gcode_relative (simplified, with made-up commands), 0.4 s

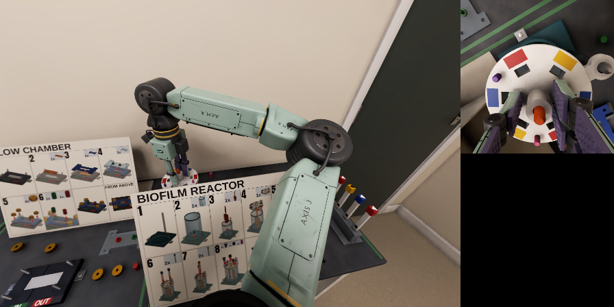R 603 162 192, 0 0 -100, 95 -31 -1, 32. Base. Camera 243 0 544, 80 0 -60, 0 -100 0

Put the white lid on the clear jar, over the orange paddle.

G91 G1 X0.3 Y0.0 Z20.7 A-0.1 B0.0 C-0.9 S32.6
